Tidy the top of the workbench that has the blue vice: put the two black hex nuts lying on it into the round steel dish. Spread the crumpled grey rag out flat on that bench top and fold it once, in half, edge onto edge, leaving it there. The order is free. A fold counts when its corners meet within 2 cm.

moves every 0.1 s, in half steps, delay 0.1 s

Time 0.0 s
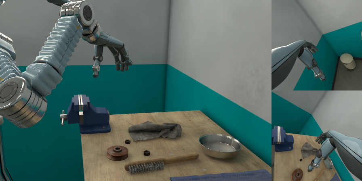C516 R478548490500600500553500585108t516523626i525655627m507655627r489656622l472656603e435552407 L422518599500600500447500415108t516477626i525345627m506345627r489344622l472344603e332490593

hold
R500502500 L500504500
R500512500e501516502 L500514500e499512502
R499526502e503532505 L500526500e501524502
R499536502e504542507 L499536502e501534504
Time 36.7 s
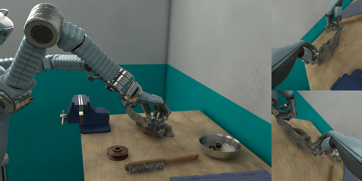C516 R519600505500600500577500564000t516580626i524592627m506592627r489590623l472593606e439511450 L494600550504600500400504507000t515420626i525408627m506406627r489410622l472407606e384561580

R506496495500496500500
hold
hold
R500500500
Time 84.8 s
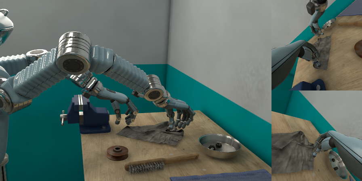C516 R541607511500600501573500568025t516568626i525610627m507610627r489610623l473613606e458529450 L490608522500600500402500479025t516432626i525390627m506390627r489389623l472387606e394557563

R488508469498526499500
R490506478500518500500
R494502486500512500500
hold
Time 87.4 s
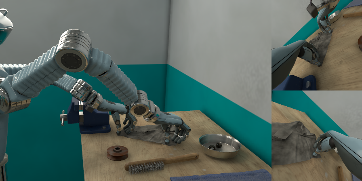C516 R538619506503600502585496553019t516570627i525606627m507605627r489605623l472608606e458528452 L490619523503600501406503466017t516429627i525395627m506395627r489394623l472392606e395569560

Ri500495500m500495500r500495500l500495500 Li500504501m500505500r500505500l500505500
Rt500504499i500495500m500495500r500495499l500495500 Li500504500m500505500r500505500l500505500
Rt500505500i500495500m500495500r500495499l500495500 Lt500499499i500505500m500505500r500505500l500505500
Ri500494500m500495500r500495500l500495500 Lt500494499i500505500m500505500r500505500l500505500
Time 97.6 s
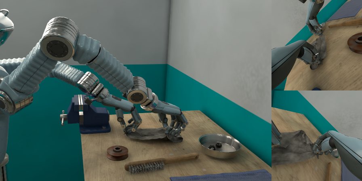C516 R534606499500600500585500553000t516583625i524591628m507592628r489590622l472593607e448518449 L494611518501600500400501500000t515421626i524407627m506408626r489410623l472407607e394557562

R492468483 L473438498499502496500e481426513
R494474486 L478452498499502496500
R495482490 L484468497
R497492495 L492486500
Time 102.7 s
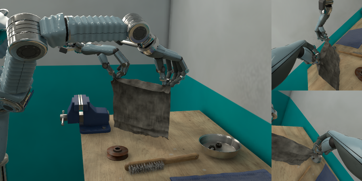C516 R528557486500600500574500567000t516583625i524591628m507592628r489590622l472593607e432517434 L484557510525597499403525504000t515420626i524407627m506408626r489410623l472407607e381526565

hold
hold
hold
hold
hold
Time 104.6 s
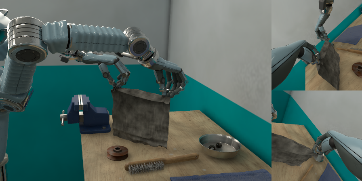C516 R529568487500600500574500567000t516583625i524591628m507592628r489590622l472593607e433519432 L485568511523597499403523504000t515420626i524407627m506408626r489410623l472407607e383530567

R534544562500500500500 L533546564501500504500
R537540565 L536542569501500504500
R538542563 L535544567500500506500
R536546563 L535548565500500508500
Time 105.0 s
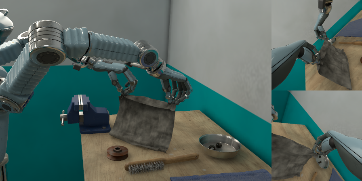C516 R536578501499600500574501567000t516583625i524591628m507592628r489590622l472593607e443521438 L493578525519598499402519505000t515420626i524407627m506408626r489410623l472407607e384537571

R534550560 L534552562501498511500
R533552558e547518547 L532554562500498513500
R532554555e541514552 L531554557501500511500
R530556553e540522549 L530556555502500509500
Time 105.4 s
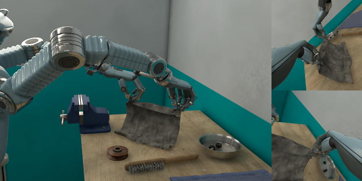C516 R543589514499600499574501567000t516583625i524591628m507592628r489590622l472593607e454526447 L500589537511599499401511505000t515420626i524407627m506408626r489410623l472407607e387545571

R528554548e538532540 L527556550502498507500
R525552543 L524554545
R524548538 L520552544e507536490
R523548536e525528543 L517552541500500494500e505524497
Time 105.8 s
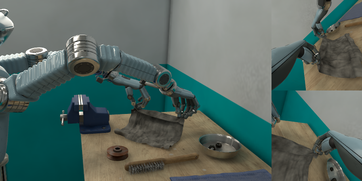C516 R549601524499600499574501567000t516583625i524591628m507592628r489590622l472593607e462532457 L506601548507600499400507504000t515420626i524407627m506408626r489410623l472407607e391556568

R523548534e522524552 L517552541500500487500e501526504
R521548535e518524553 L515550542501498484500
R519546533 L513548539500498479500
R515536525 L510538530500500479500
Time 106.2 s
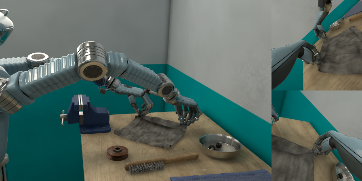C516 R554612533499600500574501567000t516583625i524591628m507592628r489590622l472593607e468539471 L511613557519598499402519504000t515420626i524407627m506408626r489410623l472407607e391564569

R510526515 L504526520500500485500
R506512508 L500512508
L499504504501500498500
hold
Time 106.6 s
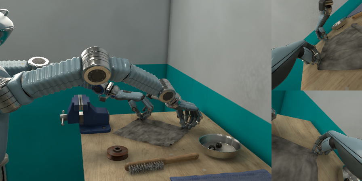C516 R555616536499600500574501567000t516583625i524591628m507592628r489590622l472593607e470542474 L512616559526597499403526504000t515420626i524407627m506408626r489410623l472407607e391567570

L498502501
hold
hold
R497494495 L496494499501500504500
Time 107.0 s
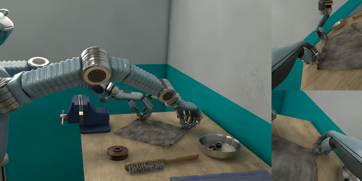C516 R555616535500600500574500567000t516583625i524591628m507592628r489590622l472593607e470542474 L512616559526597499404526504000t515420626i524407627m506408626r489410623l472407607e391568570

R495486490 L495486494502500509500
R491474483 L491476487502498515500
R484466476 L487468481500498521500
R476454468 L477456470501498523500
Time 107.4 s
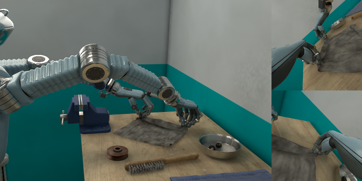C516 R554612533500600500574500567000t516583625i524591628m507592628r489590622l472593607e469540471 L511612557518598499402518504000t515420626i524407627m506408626r489410623l472407607e391565569

R470448460e470450460 L470448460502496521500
R464450452e464446460 L464448452500496513500
R460456446e459448461 L459456448500496506500
R457470439 L454470445501494504500
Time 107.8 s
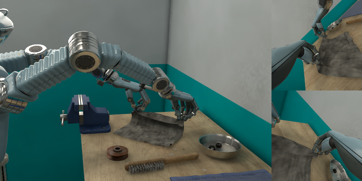C516 R546601523500600500574499567000t516583625i524591628m507592628r489590622l472593607e460527461 L503601546505600500400505501000t515420626i524407627m506408626r489410623l472407607e390549567

R455486434 L449488439501494502500
R455510434 L449512439501494504500
R456530437 L452532442500496508500e499492498
R463544447 L461544449499496510500e504514499
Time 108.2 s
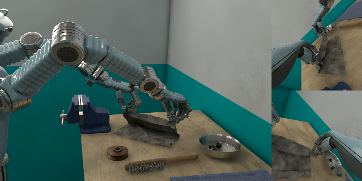C516 R536602509500600501575499567000t516583625i524591628m507592628r489590622l472593607e453523449 L493602533503600501400503497000t515420626i524407627m506407627r489410623l472407607e388540566

R469548455 L468548459499496512500e510522495
R479540467 L477540470499498512500e511532499
R485526479 L483530480500498508500e508528500
R493514489 L490518493e505510497
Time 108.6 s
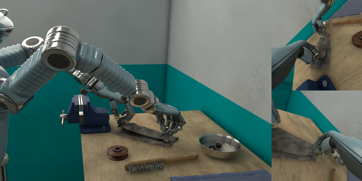C516 R531611503500600500574500567000t516583625i524591628m507592628r489590622l472593607e451526443 L488611526496600500400496494000t515420626i524407627m506407627r489410623l472407607e390546566

L494506500501500502500e500502500
L496502501e500500500
L498502501499500502500
hold
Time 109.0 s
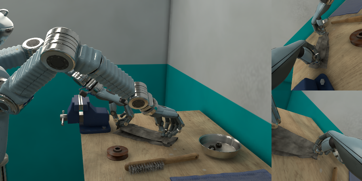C516 R531611502499600500574500567000t516583625i524591628m507592628r489590622l472593607e451526442 L487611525495600500400495494000t515420626i524407627m506407627r489410623l472407607e390546565

hold
R501510496 L498514501499500502500
R501522496 L498526501501500504500
R504528495 L498532499501500504500
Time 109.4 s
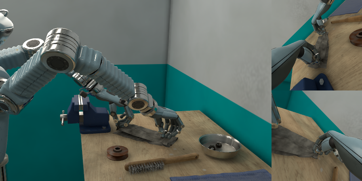C516 R530614502499600500574500567000t516583625i524591628m507592628r489590622l472593607e452527442 L487614525493600499400493494000t515420626i524407627m506407627r489410623l472407607e391547565

R502526494 L498528499501500504500e507524498
R501514496 L498518501e503522503
hold
hold
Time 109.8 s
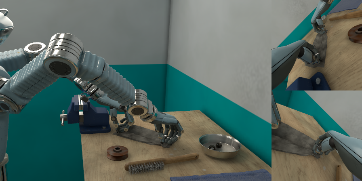C516 R530618502499600500574500567000t516583625i524591628m507592628r489590622l472593607e453529441 L487617525492600500400492494000t515420626i524407627m506407627r489410623l472407607e392550565

hold
R502498499501498498500
R504498499501494498500 L498502501
R504498499498490499500 L498502499
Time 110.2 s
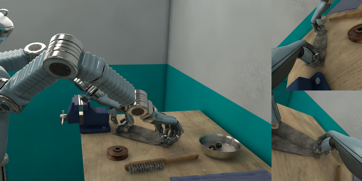C516 R531618502500600501573500568000t516583625i524591628m507592628r489590622l472593607e453531440 L487617525492600500400492494000t515420626i524407627m506407627r489410623l472407607e392551565

R505498497498490499500 L498502499500502500500
R504498499501490498500
R504498499501490498500 L498502501
R504498499498490499500 L498502499
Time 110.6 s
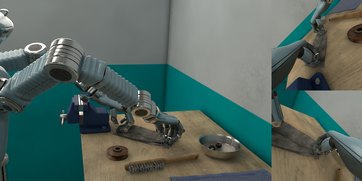C516 R531617502500600500568500573000t516583625i524591628m507592628r489590622l472593607e454533439 L487617525492600499400492495000t515420626i524407627m506407627r489410623l472407607e392551565

R505496497498490499500 L498502499500502500500
R505496497501490498500
R504498499501492498500 L498502501
hold
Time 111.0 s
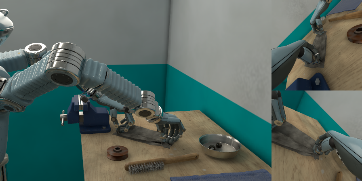C516 R531617502499600500561500579000t516583625i524591628m507592628r489590622l472593607e455535438 L488617524493600499400492496000t515420625i524407627m506407627r489410623l472407607e392551565

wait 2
R503498497t502512495i499493497m500495498r500502500l500502500 Lt502491496i499507498m500503499r500498500l500498500
Rt501502499i501503499m500504499r500509501l500509500 L498502501t501500500i501497500m501494500r500490500l499490501
Rt500492501i501514499m500514499r500515500l499513501 Lt501507501i501486501m501485501r500482500l499485501
Rt500486501i501518499m499514499l500516500 Lt501510502i500483501m500484501r500485500l500482500
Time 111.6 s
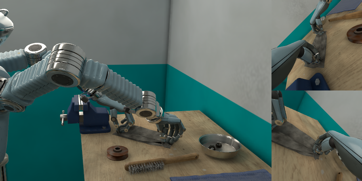C516 R532617502500600500561500579000t516583625i525591628m507593628r489592623l472595607e455535438 L488617524492600499400492496000t515420625i525406627m506406627r489407623l472404607e392551565

Rt500488502i500515500m500513500r500512499 Lt501510501i500485500m500487500r500488500l500487499
Rt500493501l501507499 Lt500508501i500493500r500494499l501492498
Rt500496501m500503500 Li500498500l501497499
Rt500497500
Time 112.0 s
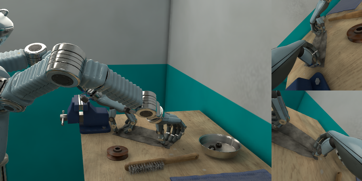C516 R532617502500600500561500579021t516572627i525609627m507609627r489609622l472611607e455536438 L487618524492600500400492496026t517431627i525389627m507389627r489389622l472386606e392551565

Rt500498500 Lt500502500r500499500
Rt500499500l500501500 Lt500501499
Rt500501499 Lt500499498
Rt500501498
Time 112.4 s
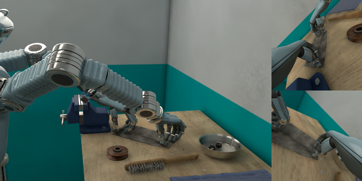C516 R532617502500600500561500579025t516568628i525609627m506609627r489610622l472612606e455536438 L487618524492600500400492496029t516434627i525389627m507388627r489388622l473385606e392551565

hold
hold
R498486499 L498486499
R498472499 L498472499
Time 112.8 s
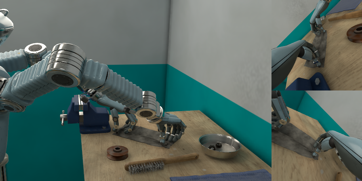C516 R532617502500600500561500579025t516568626i525609627m506609627r489610622l472613606e455535438 L487618524492600500400492496029t516434627i525389627m507388627r489388622l473385606e392551565

R498454501 L498454499
R500446500 L500444500
R500452500 L499450502
R498466499 L498464501
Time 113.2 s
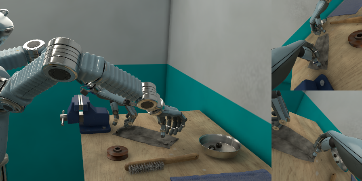C516 R532609502500600500561500579025t516568626i525609627m506609627r489610622l472613606e452531438 L487609524492600500400492496029t516434627i525389627m507388627r489388622l473385606e391547565

R498482501 L498482499
hold
hold
hold
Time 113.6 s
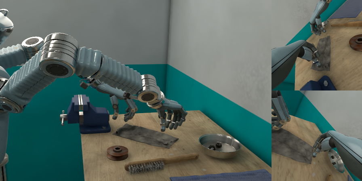C516 R532604502500600500561500579025t516568626i525609627m506609627r489610622l472613606e451529439 L487604524492600500400492496029t516434627i525389627m507388627r489388622l473385606e390544565

hold
R499488498t500488501i500513500m500513500r500513500l500513500 L494488500501500496500t500511501i500489500m500489500r500489500l500489500
R498476493t500483501i500518500m500518500r500516501l501514499 L489472501500500494500t500516501i500484500m500484500r500484500l500488500
R495460488t500484501r500516500e484490491 L482454503501500490500t500514501
R493448488l500508499 L476444503501500488500l500493500
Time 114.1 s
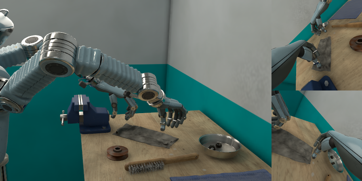C516 R532602501500600500561500579043t516560627i525620628m506620628r489620623l472623607e450528438 L487601524495600500400495496046t516442628i525380628m507379627r489379622l473377606e389542566

R494440486 L475438501500500487500
R496440486 L477436501500500487500
R496442486 L476436503500500487500
R496446486 L477440501501500488500
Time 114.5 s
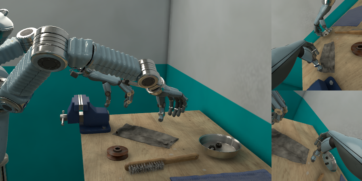C516 R531589498500600500561500579059t516551628i525627627m506627627r489628622l472631606e445524437 L482588525505600500400505496060t516449628i525373627m507373627r489372622l473370607e383534571

R495456490 L481452501500500492500
R497470491 L487468500500500494500
R499486496 L494484500
hold
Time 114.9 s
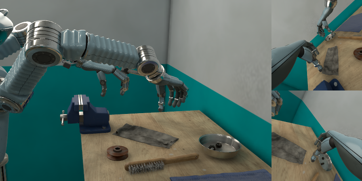C516 R530580496500600500561500579059t516551628i525627627m506627627r489628622l472631606e442521437 L478577525513599501401513496060t516449628i525373627m507373627r489372622l473370607e378529573

hold
hold
hold
hold
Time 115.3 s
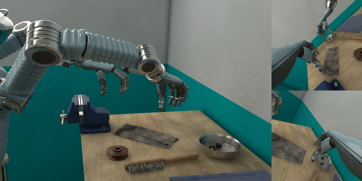C516 R530580496500600500561500579059t516551628i525627627m506627627r489628622l472631606e442521437 L478577525513599501401513496060t516449628i525373627m507373627r489372622l473370607e378529573

hold
hold
hold
hold
